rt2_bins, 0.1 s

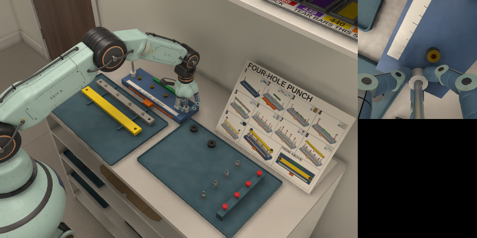R 656 -73 49, 1 -1 -100, 100 2 1, 17, tips 0 -16 146, 15 8 146, -15 8 146. Base. Camera -131 -816 1125, 49 48 -73, 70 -71 0

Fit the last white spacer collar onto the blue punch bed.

0 128 128 128 128 128 128 249 128 124 130 134 131 132 122 131 131 128 128 128
